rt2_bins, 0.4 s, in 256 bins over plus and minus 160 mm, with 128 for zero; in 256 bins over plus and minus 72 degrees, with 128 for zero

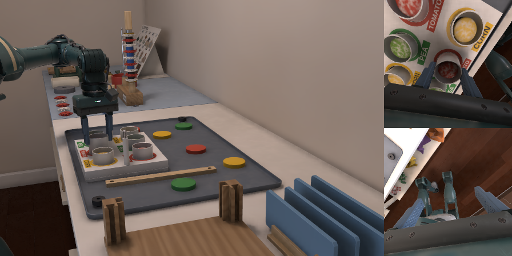R 269 -175 296, -1 0 -100, 0 -100 0, 110. L 289 329 75, 0 -1 -100, -71 -71 1, 52. Base. Camera 860 -734 448, -26 92 -29, 96 27 -2

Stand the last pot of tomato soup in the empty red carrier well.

0 128 128 128 128 128 128 0 128 128 116 128 128 128 140 128 128 128
